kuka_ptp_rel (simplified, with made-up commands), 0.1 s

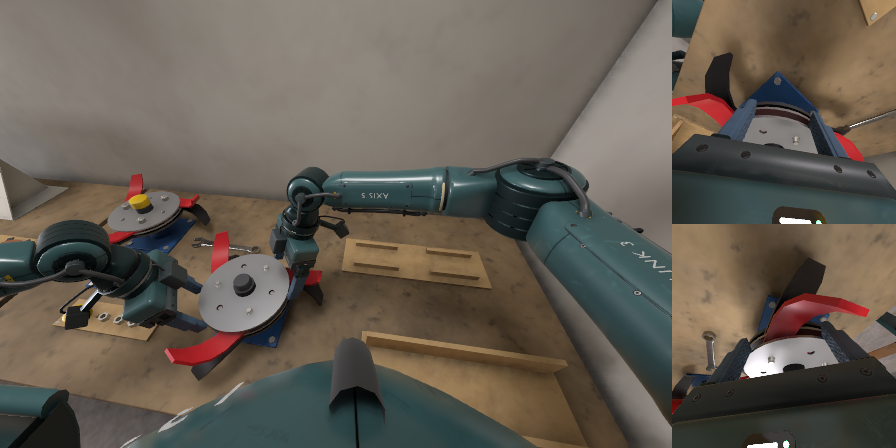R joints 87 2 -98 82 -79 66 -42, 398 130 106, -16 30 -94, -88 -48 -1, 99. L joints 111 91 -127 136 -97 62 -17, 314 284 104, 15 -27 -95, 88 48 0, 74. Torso joints 442. Base. Camera 112 5 525, 73 4 -69, 6 -100 0

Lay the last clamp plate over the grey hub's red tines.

R: PTP_REL {A1 -0.23, A2 0.13, A3 -0.17, A4 0.03, A5 -0.17, A6 -0.19, A7 -0.12}
R: GRIP(98.1)
L: PTP_REL {A1 -0.21, A2 -0.10, A3 -0.14, A4 -0.09, A5 -0.22, A6 -0.28, A7 0.03}
L: GRIP(74.0)
